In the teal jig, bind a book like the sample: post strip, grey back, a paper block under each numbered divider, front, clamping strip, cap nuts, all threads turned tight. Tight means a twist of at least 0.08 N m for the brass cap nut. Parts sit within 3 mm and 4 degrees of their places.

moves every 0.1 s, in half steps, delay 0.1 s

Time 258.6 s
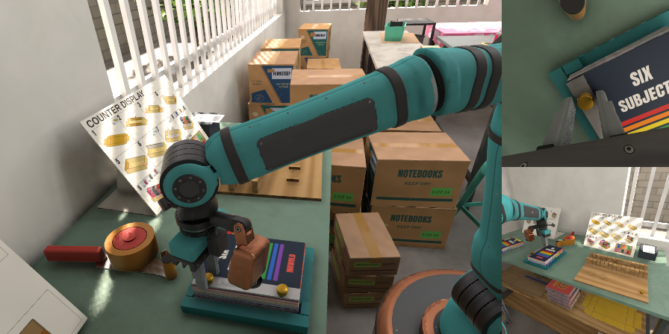C531 R474623356500600500546500589028

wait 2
R503498501501504502500
R502498499501516502500
R502498499500536500500
R502498499500572500500
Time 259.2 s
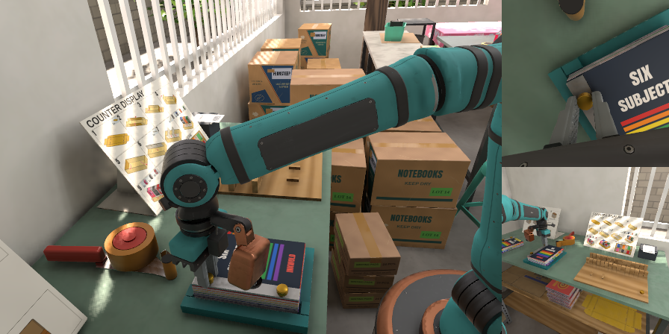C531 R474623356500600500548500588019

R501498502498606501500
R501498502498632501500
R501498501499644501500
R502498501499650502500
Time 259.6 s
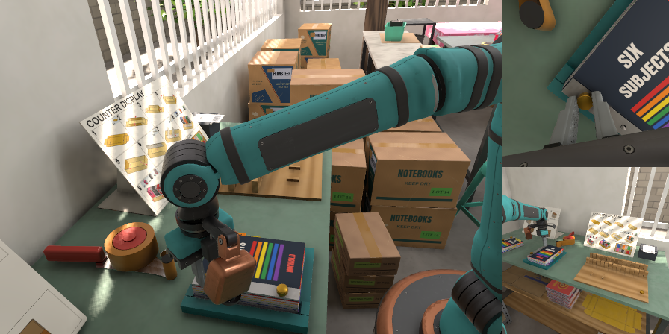C531 R474623356500600500583500556019

R502498501500650500500
R502498500500650500500
R502498500500650500500
R502498500500652502500
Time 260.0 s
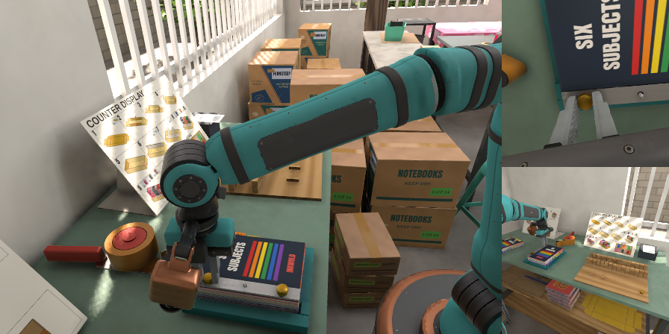C531 R474623356500600500598500480019

R503498501499652503500
R503498501498652501500
R501498501499650501500
R502498501500650500500
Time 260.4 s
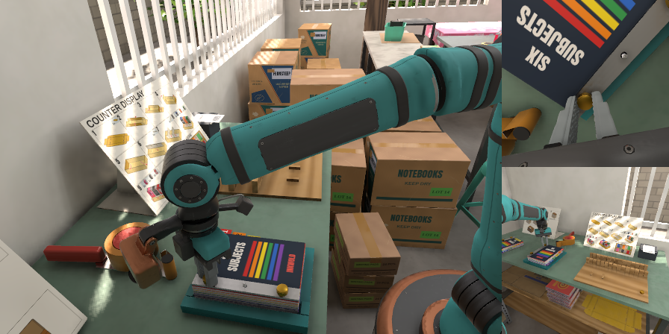C531 R474623356499600500544500410019

R502498501500650500500
R502498500500652500500
R502498500500652500500
R502498500500652500500
